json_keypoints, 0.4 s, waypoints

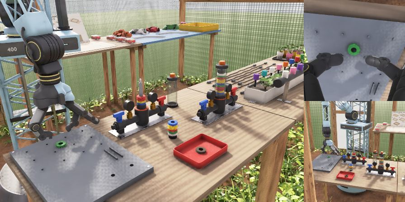R 632 40 46, 0 0 -100, -32 95 0, 46, tips 0 -36 158, 30 125 157, 0 33 160, -30 123 159. Camera 1447 -19 459, -83 41 -37, 45 89 -2
{"arm": {"points": [632.2, 40.0, 166.1, 642.4, 8.9, 46.1, 621.7, 71.2, 46.1], "thumb": [0.0, -35.5, 158.1], "index": [30.3, 125.0, 156.8], "middle": [0.0, 33.5, 160.0], "ring": [-30.3, 122.7, 158.8]}}

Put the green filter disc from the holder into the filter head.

{"arm": {"points": [631.9, 39.1, 127.3, 642.1, 7.9, 7.3, 621.3, 70.4, 7.3], "thumb": [0.0, -36.1, 158.3], "index": [30.3, 125.0, 157.0], "middle": [0.0, 34.0, 160.6], "ring": [-30.3, 125.7, 155.9]}}
